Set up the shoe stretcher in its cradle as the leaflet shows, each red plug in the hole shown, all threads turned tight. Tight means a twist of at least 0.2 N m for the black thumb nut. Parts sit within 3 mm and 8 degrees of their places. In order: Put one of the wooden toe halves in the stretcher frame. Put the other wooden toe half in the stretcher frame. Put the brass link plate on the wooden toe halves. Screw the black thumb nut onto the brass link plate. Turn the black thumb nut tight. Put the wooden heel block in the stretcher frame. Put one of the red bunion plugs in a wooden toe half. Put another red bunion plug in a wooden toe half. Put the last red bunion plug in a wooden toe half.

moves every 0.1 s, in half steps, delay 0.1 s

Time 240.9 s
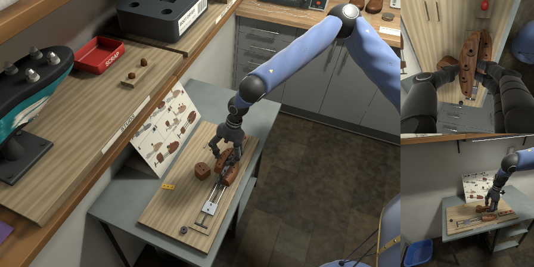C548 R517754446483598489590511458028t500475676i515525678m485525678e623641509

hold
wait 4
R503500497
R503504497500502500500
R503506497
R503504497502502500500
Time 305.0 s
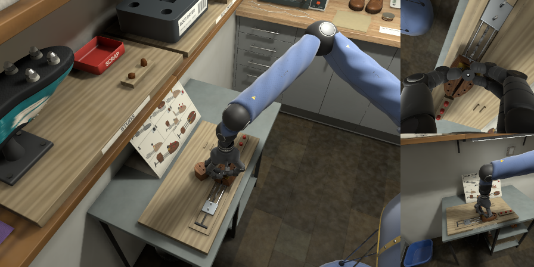C548 R517764432500600500400500502019t500477658i515516659m485522660e601648494

Rt500498500i500510500
Ri500505501m500501500
Ri500501501m500499501
R501494496
R501490496m500499500
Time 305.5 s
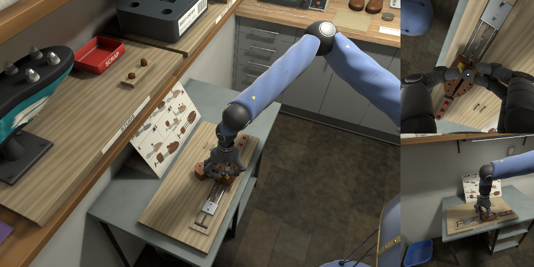C548 R517764432500600500400500502028t500474658i515525660m485525660e601648494

R500482498e503490497
R498470500500498500500e507466485
R494464501500494500500t500494501i500506500m500506500e507454477
R485468505500484500500t500488504i500514506m500514506e503466480
R473478510500474500500t500485511i500516513m500516513
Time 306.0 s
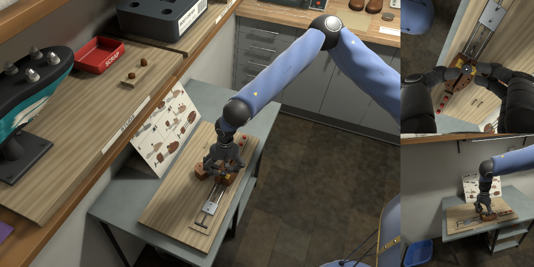C548 R516758432500600500400500498033t500471659i515527660m485527660e603641491

R461492518502464500500t500486514
R451504524502454500500i500506507m500507507
R448510523502450500500i500504504m500504504
R448510523502450500500m500503502e473502467
R452508520502454500500t500499500e475502468
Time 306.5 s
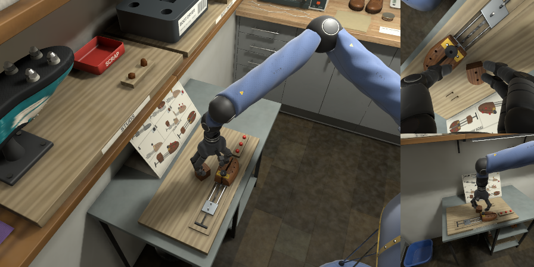C548 R503758438501600500409501459066t500455674i515544674m485544674e599639484

R461506518502462502500t500500499e479504475
R475504511500474502500
R486502507500486502500t500499500
R496506501
R499506496
